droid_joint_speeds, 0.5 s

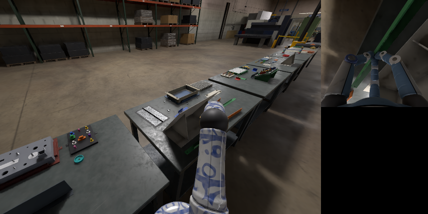R joints 26 48 -15 73 13 60 -67, 534 -320 906, 1 0 -100, 91 42 1, 0, tips 0 -9 146, 5 4 146, -5 4 146. Torso joints 525. Base. Head -13 34. Camera 27 131 1568, 81 -19 -56, -23 -97 0

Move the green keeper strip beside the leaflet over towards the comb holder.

[0.05, -0.20, -0.02, -0.02, -0.05, 0.21, -0.04, 0.83, 0.000, 0.000, 0.000, 0.000, 0.000, 0.000, 0.000, 0.000, 0.000, 0.000, 0.000, 0.000, 0.000, 0.00, 0.00]
